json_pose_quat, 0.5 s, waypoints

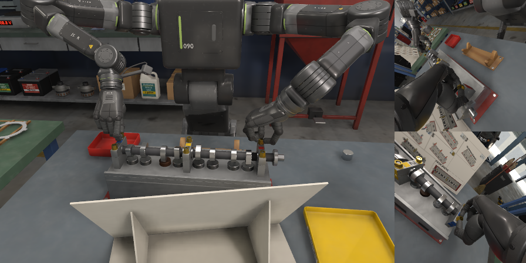R 420 -191 163, -1 -1 -100, 98 19 -1, 2, tips 18 34 106, 18 57 108, 7 45 63, -10 41 57, -22 41 51. L 418 201 163, 0 1 -100, 33 94 0, 2, tips 18 -34 106, 18 -58 108, 6 -45 63, -10 -41 57, -21 -41 51. Base. Camera 1078 127 582, -86 -12 -50, -13 99 -2
{"right": {"position": [0.420, -0.191, 0.163], "rotation": [0.001, -0.638, -0.770, 0.005], "gripper": 0.002, "thumb": [0.018, 0.034, 0.106], "index": [0.018, 0.057, 0.108], "middle": [0.007, 0.045, 0.063], "ring": [-0.010, 0.041, 0.057], "little": [-0.022, 0.041, 0.051]}, "left": {"position": [0.418, 0.201, 0.163], "rotation": [0.001, -0.169, -0.986, -0.002], "gripper": 0.002, "thumb": [0.018, -0.034, 0.106], "index": [0.018, -0.058, 0.108], "middle": [0.006, -0.045, 0.063], "ring": [-0.010, -0.041, 0.057], "little": [-0.021, -0.041, 0.051]}, "base": [0.000, 0.000, 0.000]}

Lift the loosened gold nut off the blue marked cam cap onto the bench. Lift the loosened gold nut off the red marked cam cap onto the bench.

{"right": {"position": [0.421, -0.190, 0.163], "rotation": [0.001, -0.355, -0.935, 0.002], "gripper": 0.000, "thumb": [0.019, 0.044, 0.101], "index": [0.020, 0.047, 0.102], "ring": [-0.011, 0.042, 0.056], "little": [-0.021, 0.041, 0.051]}, "left": {"position": [0.419, 0.204, 0.163], "rotation": [-0.003, 0.166, -0.986, -0.004], "gripper": 0.000, "thumb": [0.018, -0.043, 0.102], "index": [0.020, -0.047, 0.102], "ring": [-0.010, -0.043, 0.056], "little": [-0.021, -0.042, 0.051]}}
